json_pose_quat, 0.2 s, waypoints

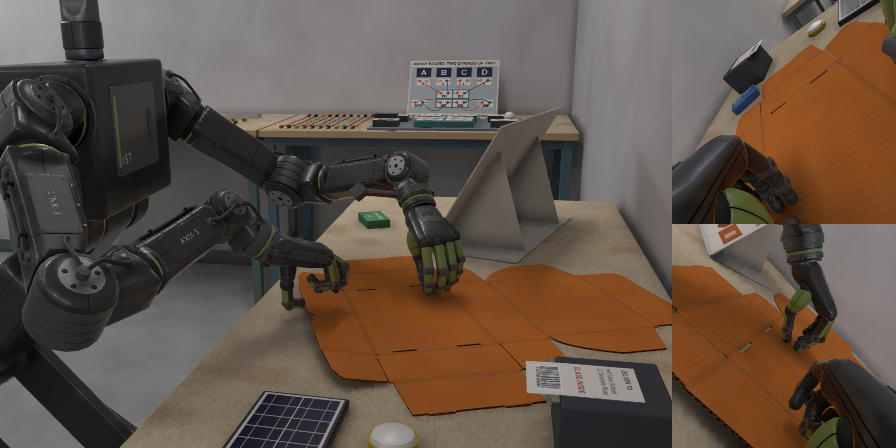R 418 -67 21, 24 12 -96, 85 45 26, 29, tips 16 16 108, 16 77 107, 6 44 74, -10 40 66, -21 39 60. L 588 30 20, 10 -16 -98, -39 90 -18, 8, tips 15 -36 124, 21 -58 125, 4 -59 125, -13 -60 122, -28 -61 109. Base. Camera 630 -1134 434, -16 95 -25, 99 16 -2
{"right": {"position": [0.418, -0.067, 0.021], "rotation": [0.071, 0.513, 0.848, 0.113], "gripper": 0.029, "thumb": [0.016, 0.016, 0.108], "index": [0.016, 0.077, 0.107], "middle": [0.006, 0.044, 0.074], "ring": [-0.010, 0.040, 0.066], "little": [-0.021, 0.039, 0.060]}, "left": {"position": [0.588, 0.030, 0.020], "rotation": [0.032, -0.204, 0.975, -0.087], "gripper": 0.008, "thumb": [0.015, -0.036, 0.124], "index": [0.021, -0.058, 0.125], "middle": [0.004, -0.059, 0.125], "ring": [-0.013, -0.060, 0.122], "little": [-0.028, -0.061, 0.109]}, "base": [0.000, 0.000, 0.000]}

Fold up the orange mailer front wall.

{"right": {"position": [0.430, -0.065, 0.039], "rotation": [0.112, 0.506, 0.836, 0.179], "gripper": 0.014, "thumb": [0.014, 0.023, 0.104], "ring": [-0.010, 0.040, 0.065]}, "left": {"position": [0.583, 0.028, 0.007], "rotation": [0.024, -0.204, 0.975, -0.085], "gripper": 0.016, "thumb": [0.026, -0.027, 0.127]}}
